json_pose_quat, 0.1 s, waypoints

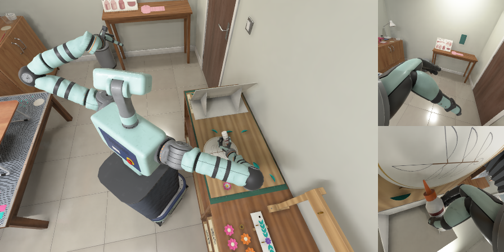R 428 -318 85, 92 39 3, -31 77 -56, 28, tips 13 16 104, 18 56 105, 3 58 105. L 329 386 540, 80 -17 -57, -21 -98 0, 81, tips 13 10 103, 18 -89 104, 3 -89 105. Base. Camera -171 -441 1065, 45 31 -83, 59 -81 1
{"right": {"position": [0.428, -0.318, 0.085], "rotation": [0.715, -0.332, 0.612, -0.069], "gripper": 0.028, "thumb": [0.013, 0.016, 0.104], "index": [0.018, 0.056, 0.105], "middle": [0.003, 0.058, 0.105]}, "left": {"position": [0.329, 0.386, 0.540], "rotation": [0.047, 0.882, -0.095, 0.460], "gripper": 0.081, "thumb": [0.013, 0.010, 0.103], "index": [0.018, -0.089, 0.104], "middle": [0.003, -0.089, 0.105]}, "base": [0.000, 0.000, 0.000]}

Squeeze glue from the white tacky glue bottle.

{"right": {"position": [0.432, -0.329, 0.083], "rotation": [0.687, -0.262, 0.678, -0.019], "gripper": 0.014, "thumb": [0.013, 0.028, 0.102], "index": [0.017, 0.047, 0.104], "middle": [0.004, 0.055, 0.104]}, "left": {"position": [0.329, 0.387, 0.539], "rotation": [0.047, 0.882, -0.095, 0.459]}}
